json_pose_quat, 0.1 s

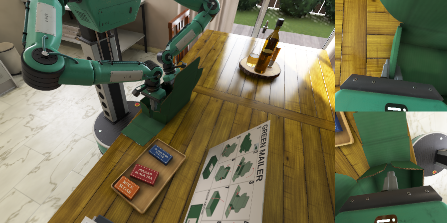R 474 -138 69, 0 0 -100, -100 -6 0, 0. L 462 81 29, 45 3 -89, 7 -100 0, 9. Base. Camera 932 -603 688, -44 55 -70, 77 63 1
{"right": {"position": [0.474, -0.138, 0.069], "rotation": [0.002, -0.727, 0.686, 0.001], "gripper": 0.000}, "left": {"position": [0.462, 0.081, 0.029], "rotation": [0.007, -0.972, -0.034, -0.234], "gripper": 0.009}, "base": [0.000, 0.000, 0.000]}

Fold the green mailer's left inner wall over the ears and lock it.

{"right": {"position": [0.475, -0.138, 0.068], "rotation": [0.001, -0.727, 0.686, 0.002]}, "left": {"position": [0.462, 0.079, 0.007], "rotation": [0.003, -0.970, -0.035, -0.242], "gripper": 0.004}}
